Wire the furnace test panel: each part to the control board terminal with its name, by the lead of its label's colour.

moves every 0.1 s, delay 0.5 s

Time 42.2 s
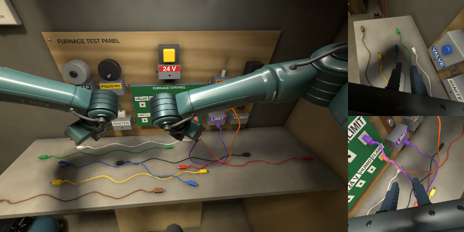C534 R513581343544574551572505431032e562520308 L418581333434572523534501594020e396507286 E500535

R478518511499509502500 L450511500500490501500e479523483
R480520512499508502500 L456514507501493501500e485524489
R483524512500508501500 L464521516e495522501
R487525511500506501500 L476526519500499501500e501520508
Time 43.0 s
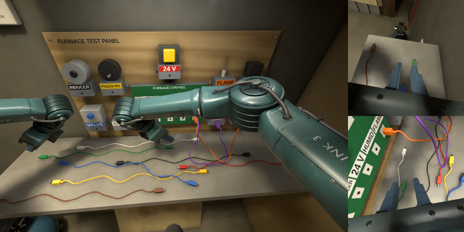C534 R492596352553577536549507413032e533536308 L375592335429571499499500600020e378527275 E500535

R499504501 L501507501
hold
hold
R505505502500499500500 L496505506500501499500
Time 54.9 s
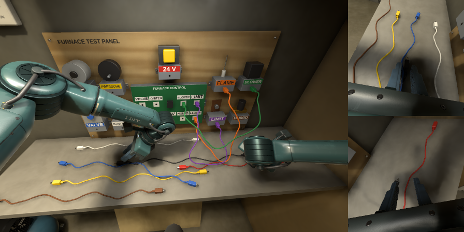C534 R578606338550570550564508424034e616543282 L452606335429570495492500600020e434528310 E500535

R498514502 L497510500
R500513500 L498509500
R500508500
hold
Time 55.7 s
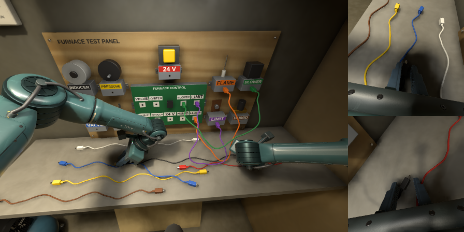C534 R575616347546570554571508430034e612547287 L445616336430571492490500599020e431533310 E500535

hold
hold
hold
hold
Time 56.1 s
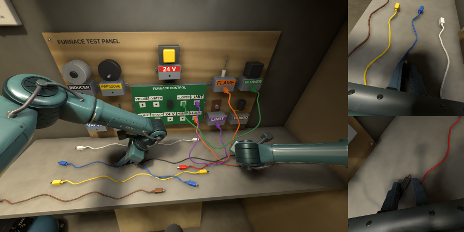C534 R575616347546570555571508430020e612547287 L445616336430571493490500599012e431533310 E500535

hold
hold
R500495495 L500492502
R500488491 L500483504
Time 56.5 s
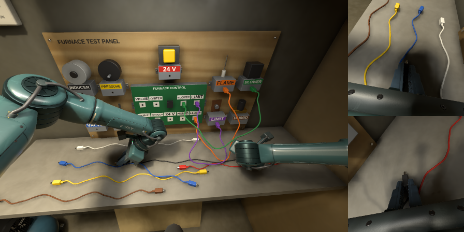C534 R575616347546570555571508430012e612547287 L445616336430571493490500599012e431533310 E500535

R499482488 L500477503
R498481485 L499475501e497481496
R497481481 L498477498500502500500
R496482476500500500500 L497481493499503500500
R495482473 L497484489499503501500
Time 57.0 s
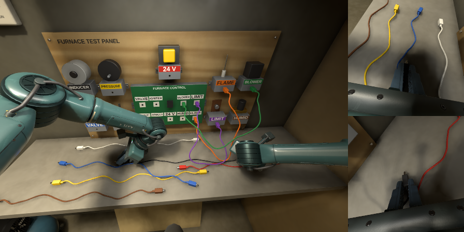C534 R575614345546570554571508430012e613546286 L445612337430571493490500599012e431531309 E500535

R495483471e505493495 L496486486500504501500
R495484471e503493497 L496487485500505500500
R494485472e502495498 L496488486500504500500e494492496
R495489478e501497499 L497490489500503500500e492491495
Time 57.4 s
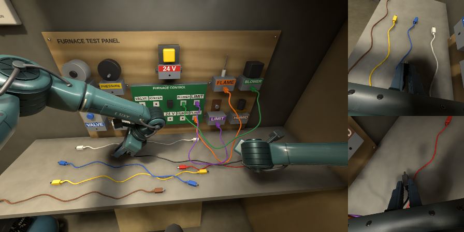C534 R573605336545570555571509430012e616543283 L445602336430571494492500600012e428523308 E500535

R497492485e500498499 L498493492e495493496
R499496492 L500496496500501500500
R500499498
L500500500
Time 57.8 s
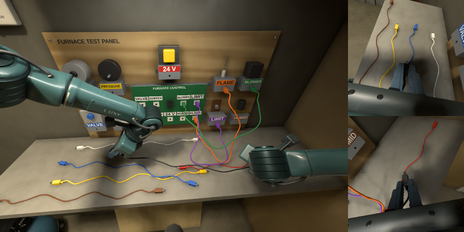C534 R571598323545570555571509430012e618540281 L443596330429571499499500600012e424517305 E500535

hold
hold
hold
hold
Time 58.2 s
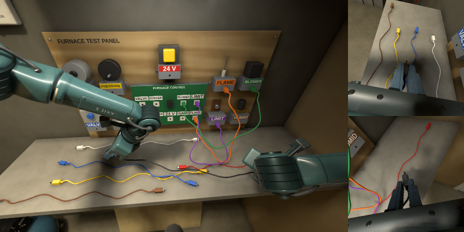C534 R570596319546570554571508430012e618540280 L443594328429571501501500600012e423515304 E500535

hold
hold
hold
hold
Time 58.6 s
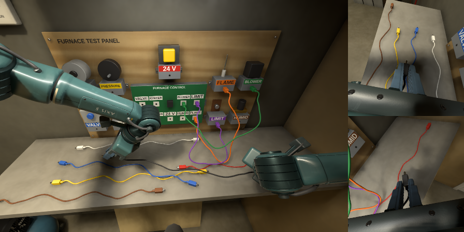C534 R570596319546570554571508430012e618540280 L443594327429571501501500600012e423515304 E500535

R496491501 L496493502500504500500
R492481504 L492486504500508500500
R488476506e490484511 L489481506500512499500
R485475507e486475514 L489479507499515500500
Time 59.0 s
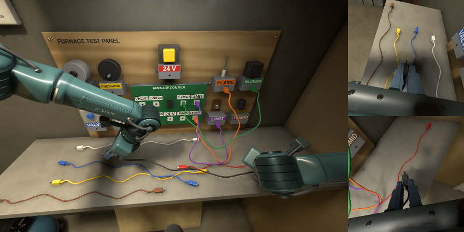C534 R570596319546570554571508430012e618540280 L443594328429571501501500600012e423515304 E500535

R484475507e485469513 L489479507499517500500
R484477508e484467511 L489480506500518500500
R484478508500499500500e483468508 L489481506500518500500
R484479507e483471506 L490482507500517500500
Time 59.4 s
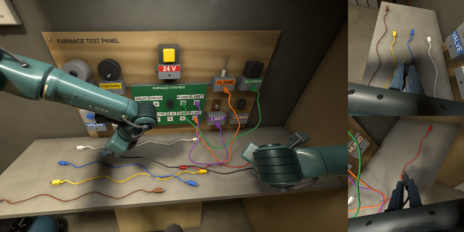C534 R567589321546570554571508430012e616536283 L440589329430571509512500599012e418511301 E500535

R484480507500497500500e486474503 L491483507500517500500
R484481508500495499500e489480502 L491483506500518500500
R485481508499493499500 L491483506500518500500e470501478
R484481508499491499500 L491483506500518500500e467509478
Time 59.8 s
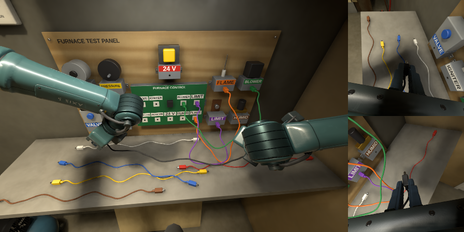C534 R560578324545570555571508430012e608522288 L435580332435571527538500592012e410504294 E500535

R483482509500490499500 L490484506500518500500e468510477
R484482509500490498500 L491484507500518500500e469512476
R484482509500489498500 L491484507500517500500e470516476
R482482508500488499500 L491484507500517500500e472516474
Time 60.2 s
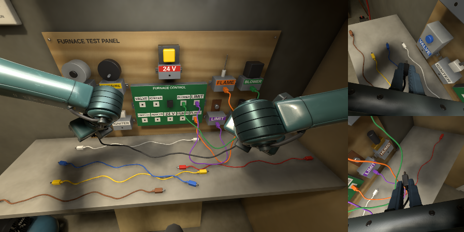C534 R553570327542570557576507435012e603513289 L431572335445571544562500579012e398502285 E500535

R482482509499488499500 L490483508499518500500
R481482510499489498500 L490483509499518500500
R480482510500489498500 L490483510500518500500
R479482510500488498500 L490484511500518500500
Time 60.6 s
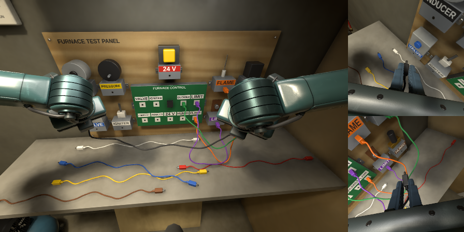C534 R546562331534570563585505448012e601509289 L427565338459571557581500559012e384508274 E500535

R477483511500489499500 L491486514500517500500
R477485512499491499500 L492488517500516500500
R479491511499494499500 L494493518500512500500
R483496508500497500500 L497497516500508500500
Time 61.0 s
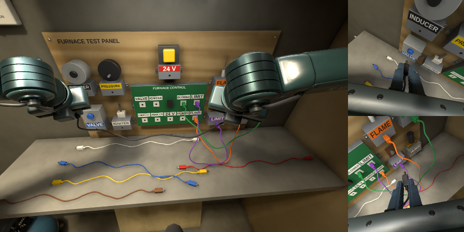C534 R537554335525570567593502463012e598506289 L422557342476571566594500535012e375514262 E500535

R491499504 L499499509
R498500502501499500500 L500500503
R500500500
R500500500500500500500 L500500500500501500500
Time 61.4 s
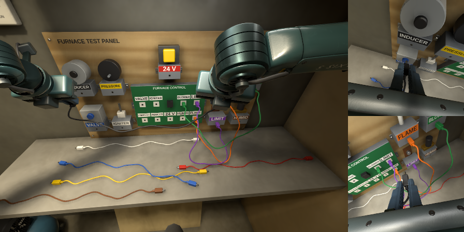C534 R527548340517571569597500476012e593504291 L419552349492571570599499513012e371519257 E500535

R500500500
hold
hold
L500499506501499501500
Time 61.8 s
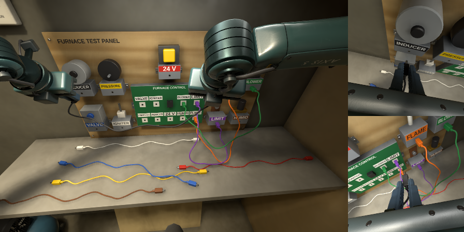C534 R525548341515570570598500478012e591504292 L419552351494571570600499509012e371519258 E500535

L500499513503499501500
L500500513
L500501510
L499500510e504494505
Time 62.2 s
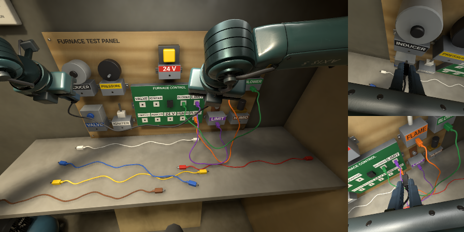C534 R525548341516570569597501478012e591504292 L419552351495571570600499508012e371519257 E500535

L499500511
L498500511
L498500513
L498500513
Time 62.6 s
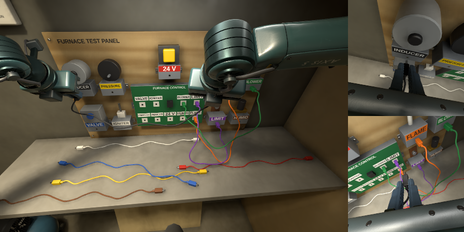C534 R525548341516570569597500478012e591504292 L418552356493569572600500509012e372518260 E500535

hold
hold
hold
hold
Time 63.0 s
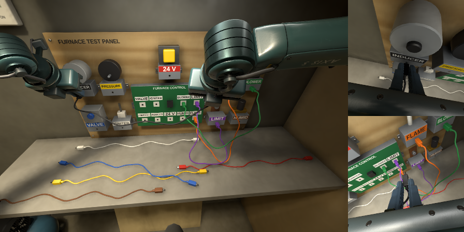C534 R525547341516570570597501478012e591504293 L418552360494570571600500509012e374516264 E500535

L499500503
L500500498
L500500498
L500500498
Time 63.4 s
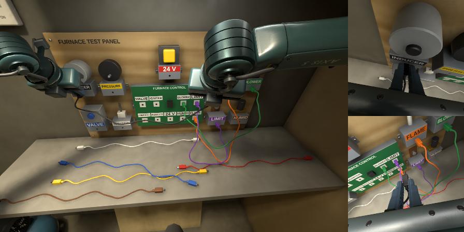C534 R525547341516570569597501478012e591504293 L418552360494571571600500509012e374516264 E500535

hold
hold
hold
L500500498500500500510
L500500498500500500508
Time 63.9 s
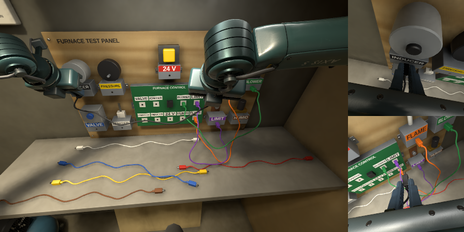C534 R525548341516570569597500478012e591504292 L418552359494569572600500509012e374516262 E500535

hold
hold
L500497495
L501492485
L502483474500499500500
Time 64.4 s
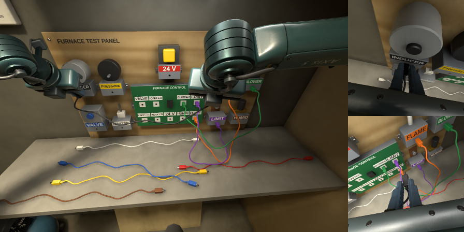C534 R525548341516570569597500478012e591504292 L418552359494569572600500509020e373517262 E500535

L502474467500498500500
L499468462500495499500
L495467459500490498500
L489479459501486497500
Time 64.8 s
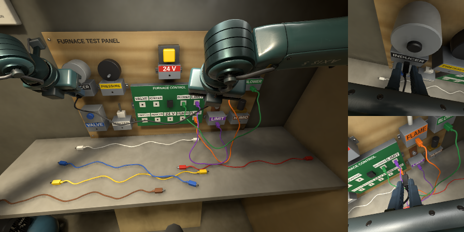C534 R525548341516570569597500478012e591504292 L418550356494569572600500509020e372517260 E500535

L480499461501484497500
L473519469501483497500
L472536480502482497500
L474546489502481497500
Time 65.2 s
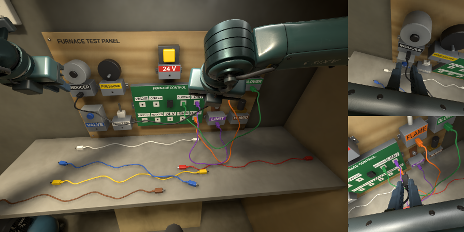C534 R525548341516570569597501478012e591504292 L418537340489569572599498517020e370518252 E500535

L477548493501481496500
L479548497501482496500
L481549499502482497500
L483551502502482497515
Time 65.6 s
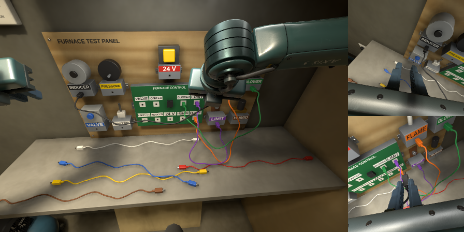C534 R525547341516570569597501478012e591504292 L408544327474567569591493541020e366529244 E500535

L485551505502483497500
L488551509502484497500e504502524
L493550513502485497500e508500534
L498549519501486497500
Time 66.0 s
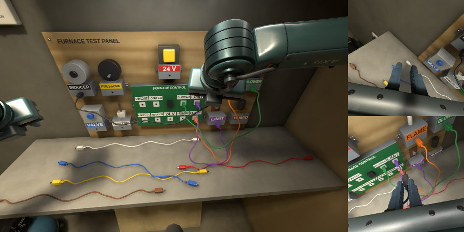C534 R525547341516570569597501478012e591504292 L398565325459568561575487564020e364536242 E500535

L504544526501489498500
L509535531501493498500
L513524535
L514514532
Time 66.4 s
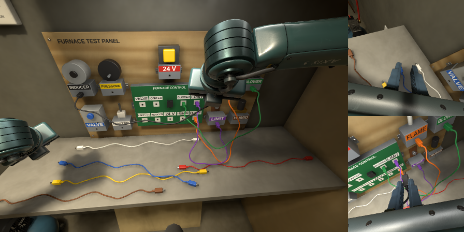C534 R525547341516570569597500478012e591504292 L393588329448568552556482581030e366536252 E500535

L511507525500500500500
L507503516
hold
hold
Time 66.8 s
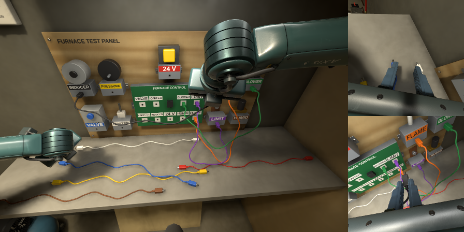C534 R525548341516570569597500477012e591504292 L396603342444569546546480587035e374536272 E500535

hold
hold
L498502501498499501533
L496504501497497502500
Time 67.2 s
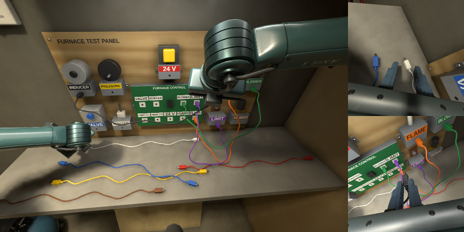C534 R525548341516570569597500478012e591504292 L399606350444569546546480587035e379536279 E500535

L496505501496496502500e507499509
L495506500495496502500e508497509
Re500500499 L494507501495496502500e508500509
L494508502496496502500
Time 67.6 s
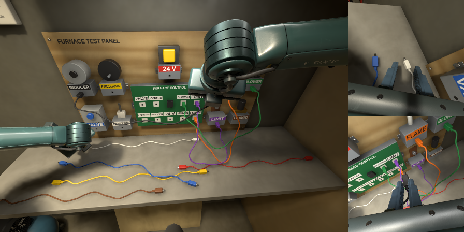C534 R525548341516570569597500478012e591504292 L399606350443569545545481587041e379536280 E500535

L493512503498497501500
L492516504499499501500
L494515504
L497512502
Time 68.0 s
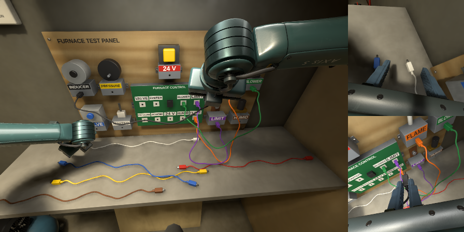C534 R525547341516570569597500478012e591503292 L397608350439570536540488591068e382536283 E500535

L498507500
L499503500
hold
L499503500500500499460
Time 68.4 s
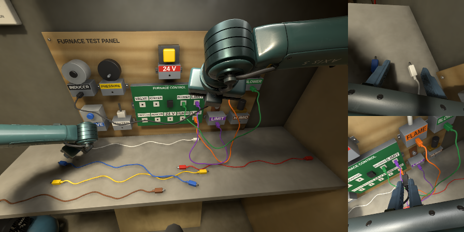C534 R525547341516570569597501478012e591503292 L394614352437570533538491592068e384539286 E500535

L499503500500500499460
L500503502501501499460
L501503503501501499460
L500502503501501499460
L500502503501501499463
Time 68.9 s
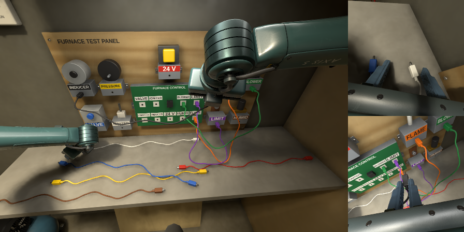C534 R525547341516570569597501478012e591503292 L393616352436570533538491592067e384540286 E500535

L500502503
hold
hold
hold
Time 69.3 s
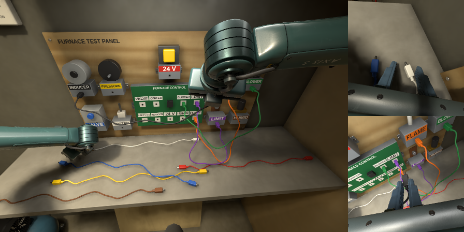C534 R525547341516570569597501478012e591503292 L393616352436570532538492592032e384540286 E500535

hold
hold
R498501500 L501493493
R495502500 L502485484500501500500
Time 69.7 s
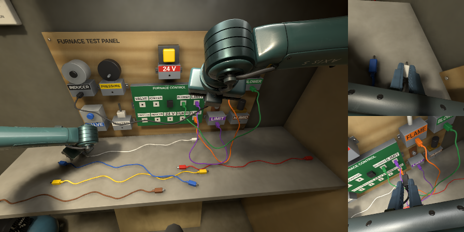C534 R525547341516570569597501478012e591503292 L393616352437570533538491592012e384540286 E500535

R492503500 L505477476500505500500
R487506501 L509474473500510500500
R478517504499497500500 L509475478499512500500
R470528508499493500500 L506479484498513501500
R465535510499489500500 L505483487498515502500
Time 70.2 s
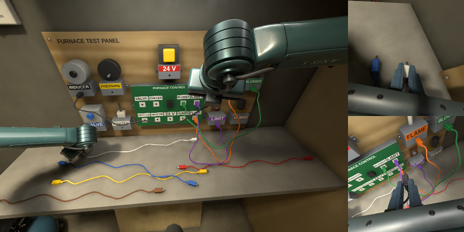C534 R524548341516570569597500477012e590503292 L394613349437570534539491592012e382538283 E500535

R462537510499487500500 L506487486497516503500e487504475
R461538511500486500500 L508491485497516503500
R461539512500486501500 L509494486497515502500
R462539513499490501500 L511496486498511501500
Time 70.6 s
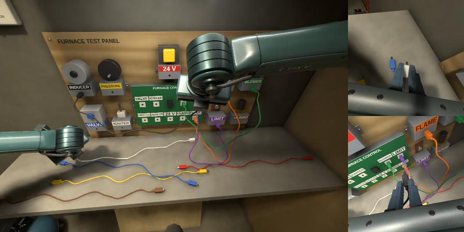C534 R515555343513571569598500482012e583506298 L397602339444570543555492583012e374534272 E500535

R464538514499494501500 L511497485498506501500
R467536518500497500500 L511499486
R472532522 L512500488
R482520523 L510500491
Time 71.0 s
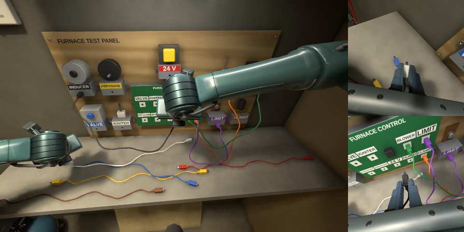C534 R498572348499572570600500502012e572515305 L401598333453570553573498568012e369536261 E500535

R492509520 L507500494
R497502512 L504500497
R499501504
hold
